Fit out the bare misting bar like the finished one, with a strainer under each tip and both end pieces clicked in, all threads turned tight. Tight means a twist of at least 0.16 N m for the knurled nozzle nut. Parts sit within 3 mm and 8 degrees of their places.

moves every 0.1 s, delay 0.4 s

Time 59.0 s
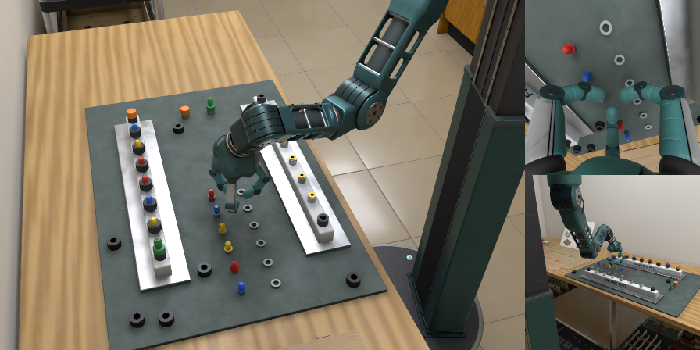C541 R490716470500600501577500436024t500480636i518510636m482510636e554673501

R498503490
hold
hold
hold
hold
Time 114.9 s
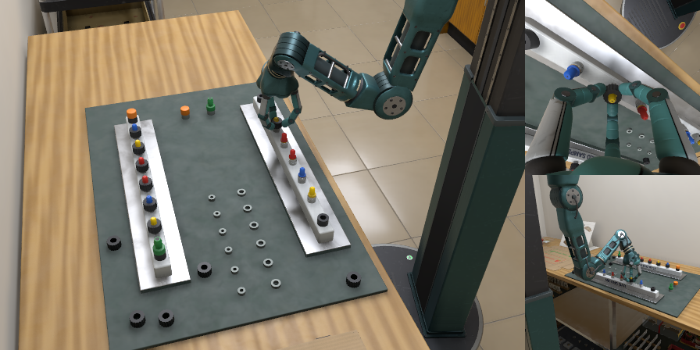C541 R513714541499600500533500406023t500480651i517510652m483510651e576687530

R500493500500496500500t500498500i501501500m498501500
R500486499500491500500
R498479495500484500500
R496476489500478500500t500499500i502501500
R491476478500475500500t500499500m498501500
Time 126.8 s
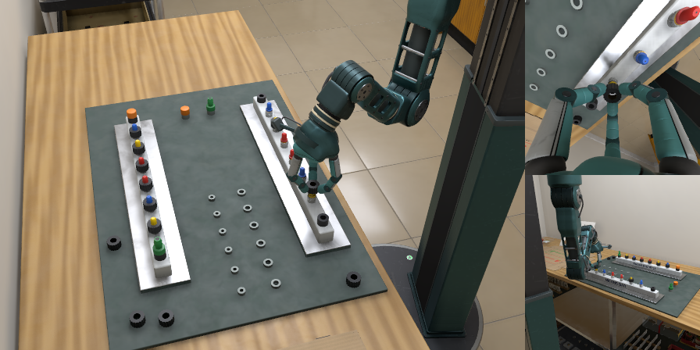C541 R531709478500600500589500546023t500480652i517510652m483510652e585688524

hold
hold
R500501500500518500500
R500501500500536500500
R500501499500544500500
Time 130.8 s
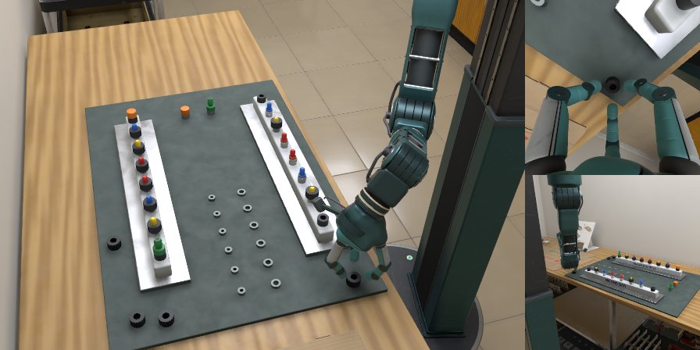C541 R549722431500600500590500543040t500472652i524514653m476514652e583682499

hold
R500500500
hold
Rt500503500i497498500m502499500
Rt500505500i495497500m504498500
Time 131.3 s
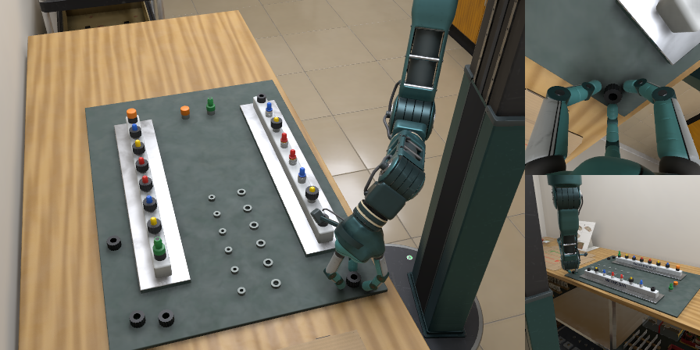C541 R549728431500600500590500543040t500472652i524514653m476514652e583683501

Rt500505500
Rt500505500i495497500m504498500
Rt500505500i495497500m504498500
Rt500505500i495497500m504498500
Rt500501500i498499499m501500500
Rt500505498i492496496m507496497
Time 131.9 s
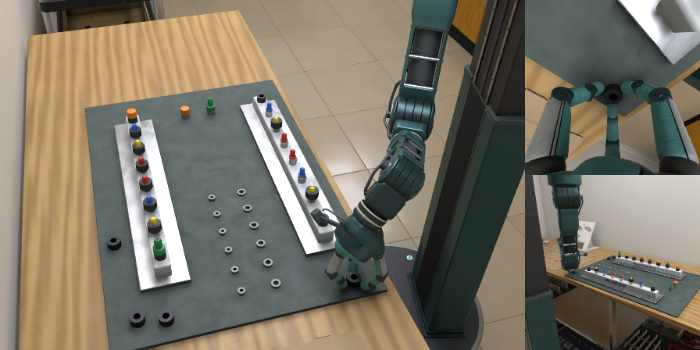C541 R549728431500600500590500544031t500477652i520512653m479512652e583683501

Rt500510495i486492492m513492493
Rt500513494i483490491m517490491
R500498501i484491491
R499489502t500512494
R498479504500501500500
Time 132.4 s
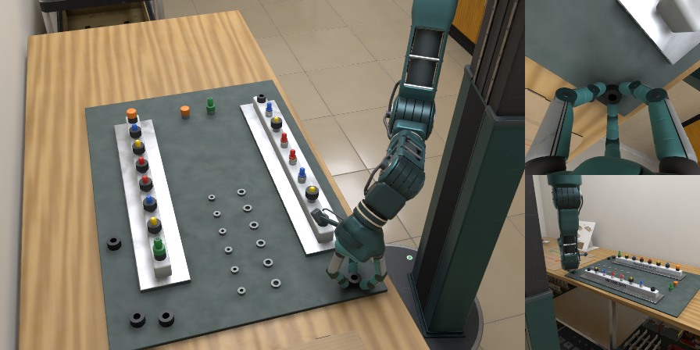C541 R549728431500600500590500544025t500480653i517510653m481511653e583683501

R496470512i485492492
R492466522500502500500
R488468533500503500500
R485471542501504500500
R482476548501505500500
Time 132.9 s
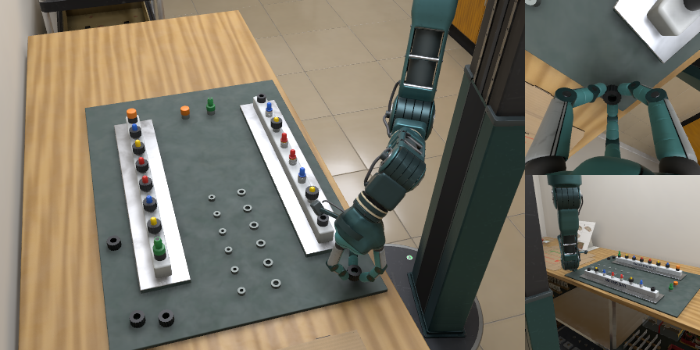C541 R548722432500600499590500543023t500481652i516509652m481511652e583683501

R481481550501506499500
R481486551501506499500
R481489551501505500500
R481492552501505500500
R481495552501505500500
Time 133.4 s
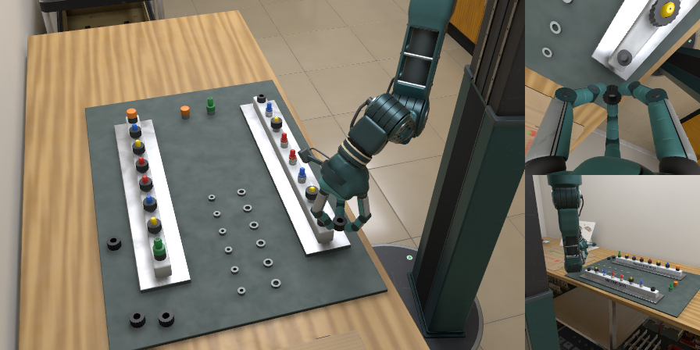C541 R542708450500600499593501538023t500481652i516509652m481511652e582685508

R482499550
R484502546500502500500
R488504535500502501500
R492504522501501501500
R496503510
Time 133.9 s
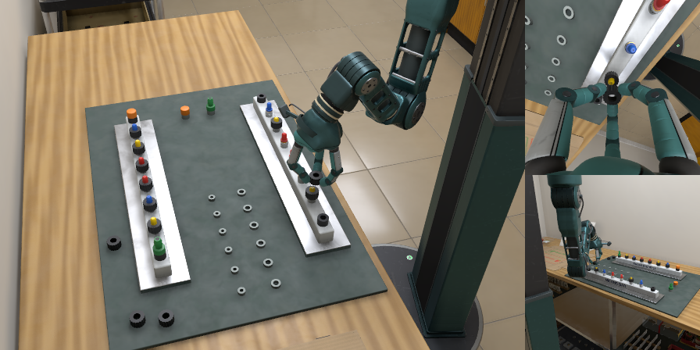C541 R531702480501600500596500528023t500481652i516509652m481511652e582687520

hold
hold
R500500500
R500501500
R500507501i486492492m516489491
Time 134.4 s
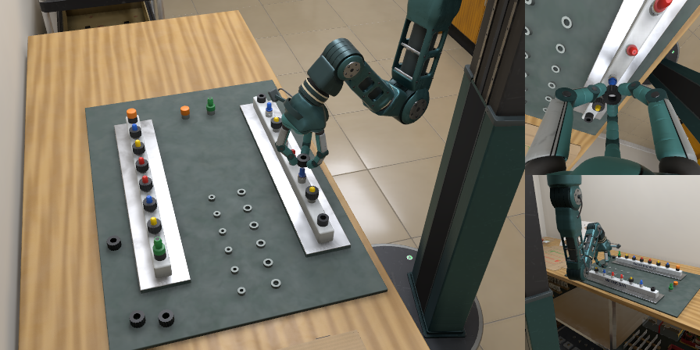C541 R526704494500600500597500526023t500481652i516509652m481511652e585688527

R500513501500499500500
R500515501500498500500m516489491
R500513500m516489491
R501511500500499500500m516489491
R501510500500499500500m516489491
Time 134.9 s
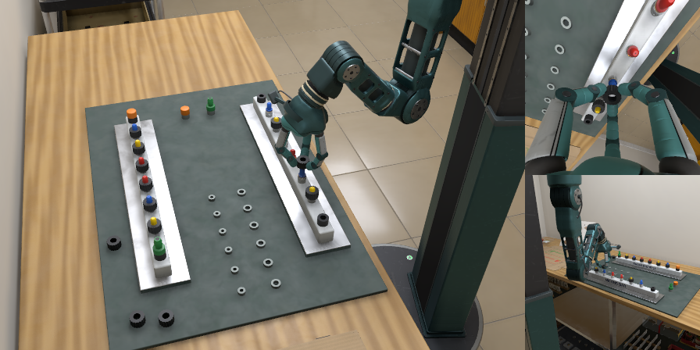C541 R526705494500600500597500526023t500481652i516509652m481511652e585689527

R500509500m516489491
R500508500m516489491
Ri485493493m516489491
Ri485493493m515489492
Ri485493493m515489492
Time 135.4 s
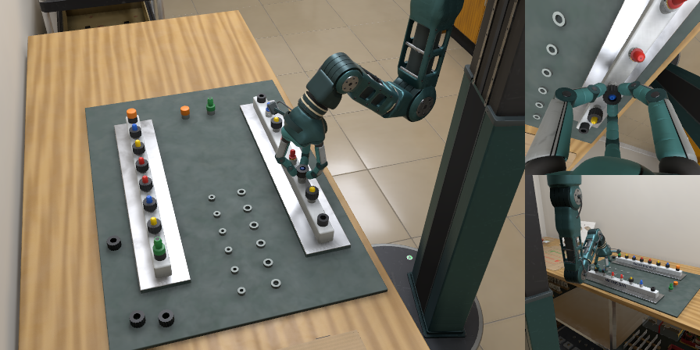C541 R526712494500600500596500528023t500480652i516509652m481511652e589689530

Ri485492493m515489492
R500501500500502500500i485492493m515489492
R500501500500517500500i485492493m515489492
R500501499500533500500i485492492m515489491
R500501499500542500500i486493492m515489491
R500501499500543500500i486493492m515489491
R500501499500538500500i486493493m515489492
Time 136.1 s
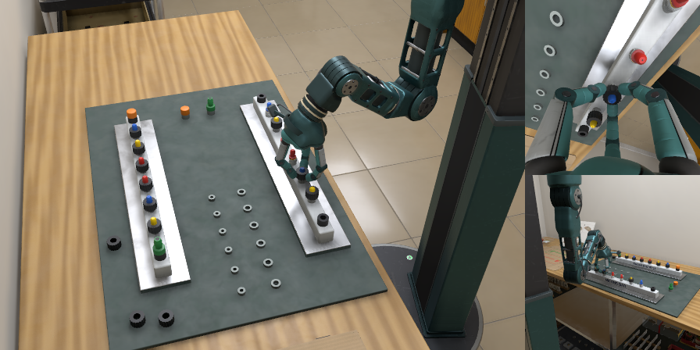C541 R526714494500600500596500528023t500480652i516509652m482511652e590689531

R499501499500531500500i486493493m515489492
R499501499500519500500i485492493m514489492
Ri485492493m515489492
Ri485492493m514489492
Ri485492493m514489492
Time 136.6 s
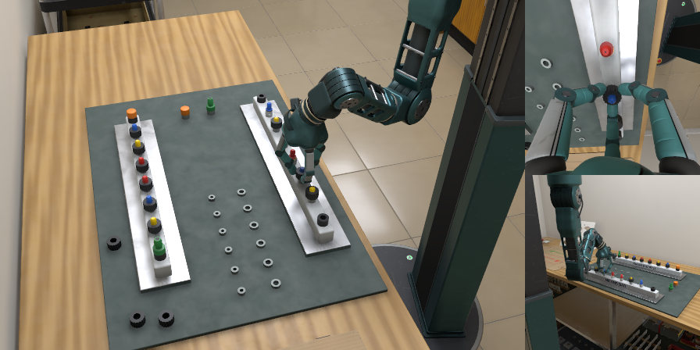C541 R526714494500600500592500462023t500480652i516509652m482510652e586688526

Rt500509496i489494495m511492494
R499501499500501499500t500503499i496498499m504497499
R499500499500502499500t500499500i501500500m499500500
R499500499500502500500t500499500
R499499499t500498500i501501500m499501500
R499491499499499500500t500498500i502501500m498501500
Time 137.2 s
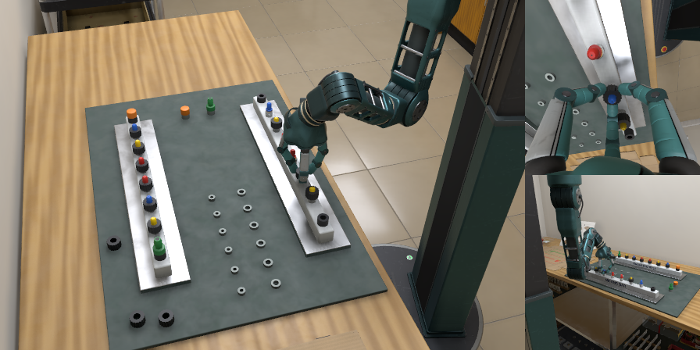C541 R526714494500600500585500447023t500480652i517510652m482511652e584688524

R497482498497497501500t500495500i506503500m495503500
R488473494493495505500t500495500i506504499
R478469490490494507500m497502500
R469469487491492508500t500498500i502501500
R463472486495489509500
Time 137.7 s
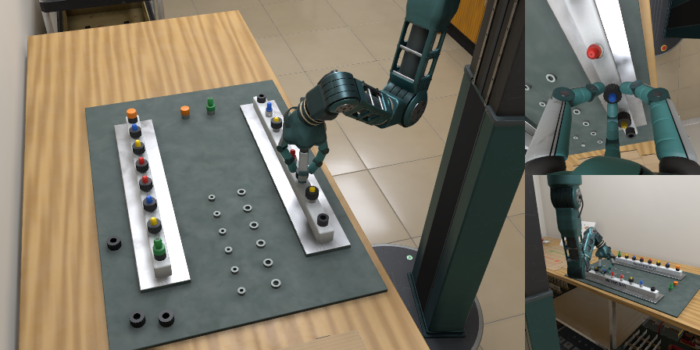C541 R526712494500600499584500445029t500477652i519511653m480512652e583688523

R460476485499487509500
R458479484502486509500
R457481484504486509500
R457482485505487508500
R456483485506487508500
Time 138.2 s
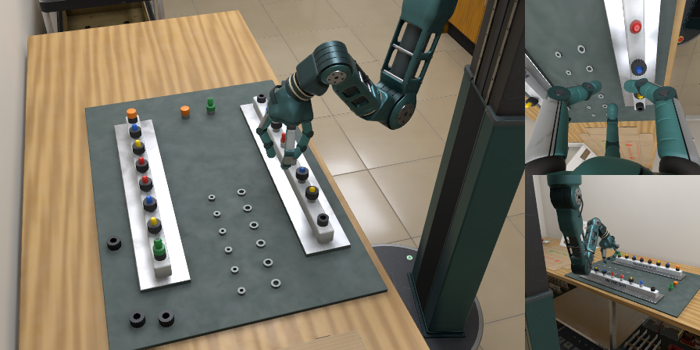C541 R513697488489598486590504457040t500472652i525514652m476514652e574686518

R456484484507488508500
R456484484507488507500
R456484483507489506500
R456484483507489506500
R457483483507489506500
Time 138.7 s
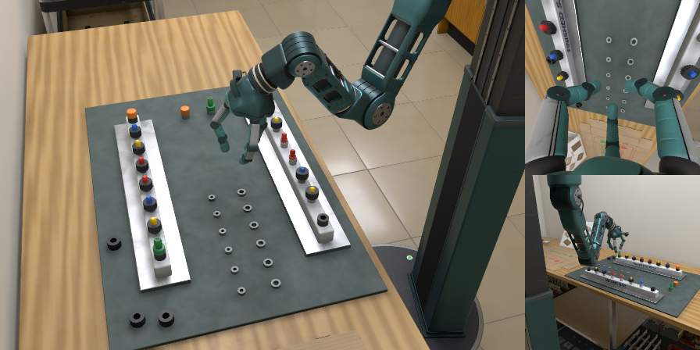C541 R490687480478597489596520482040t500472652i525514652m476514652e559679510

R457483483507490505500
R457483483506491505500
R457482483506491504500
R458481482505491503500
R458480482503492502500
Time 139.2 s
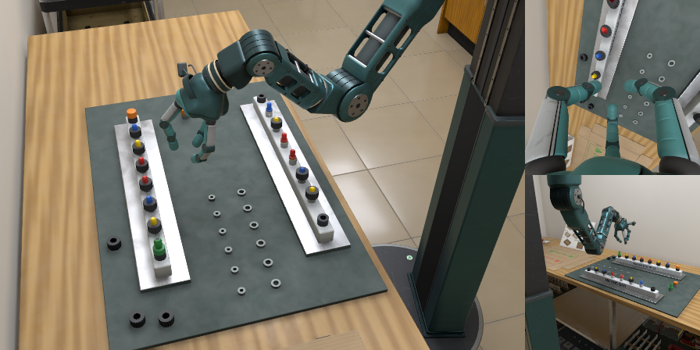C541 R466678471469595497595531506040t500472652i525514652m476514652e545668502

R459480483502492501500
R462479485499494499500
R466479487497496497500
R474481491495498496500
R482484495493500495500
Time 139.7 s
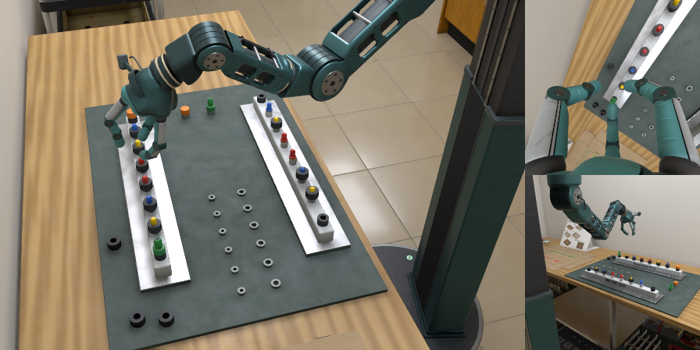C541 R442668462464593501591534524040t500472652i525514652m476514652e530649495

R491490498494501496500
R497495500497500498500
hold
hold
hold
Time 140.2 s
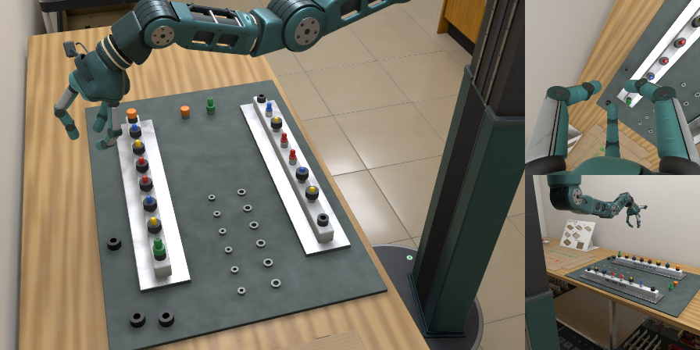C541 R427658456469595495591531529040t500472652i525514652m476514652e518620494

hold
hold
R500503500e500503500
R500508500e500508500
R500513500e500513500
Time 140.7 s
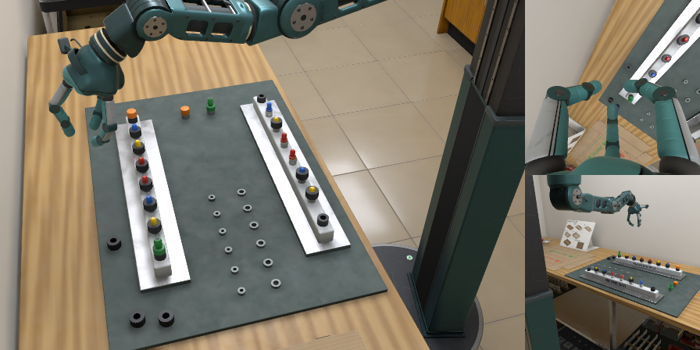C541 R426656456472596491592529528040t500472652i525514652m476514652e517617494

R500516500e500517500
R500521500e500521500
R500525500e500524500
R500528500e501525500
R500525500e500523500
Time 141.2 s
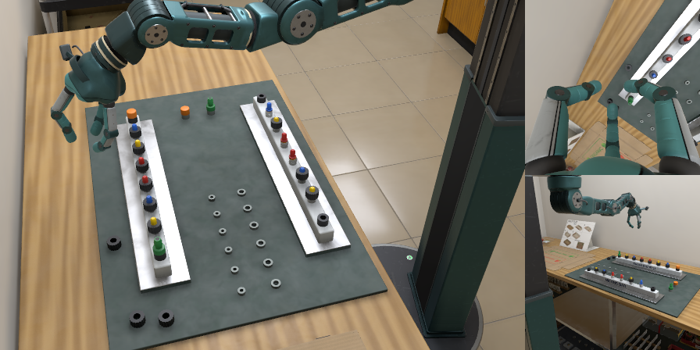C541 R426661456472596491592529528040t500472652i525514652m476514652e517620494

R500522500e500522500
R500522500e500523500
R500522500e500523500
R500522500e500523500
R500522500e500523500
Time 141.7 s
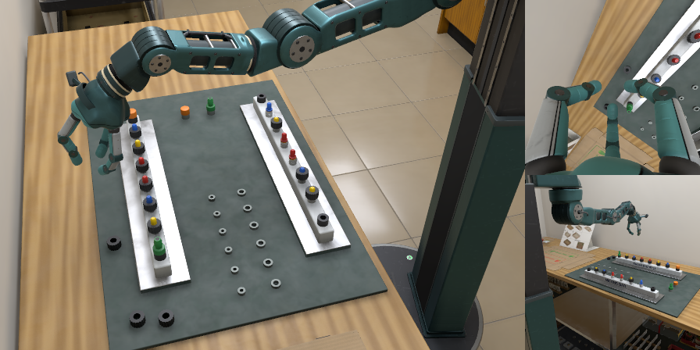C541 R426674456472596491592529528040t500472652i525514652m476514652e517632494

R500522500e500523500
R500524500e500524500
R500524500e500524500
R500524500e500523500
R500522500e500522500
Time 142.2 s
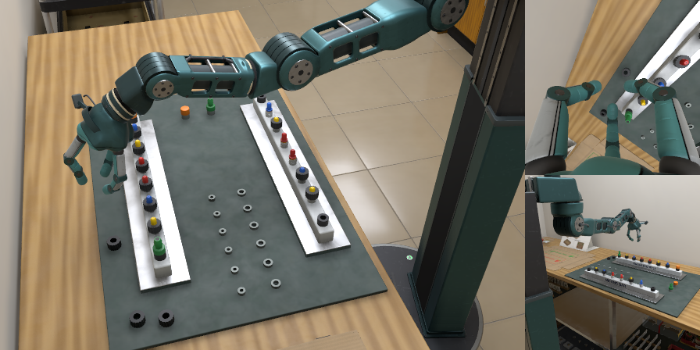C541 R426686456472596491592529528040t500472652i525514652m476514652e517645494

R500521500e500522500
R500521500e500523500
R500522500e500523500
R500524500e500524500
R500523500e500524500
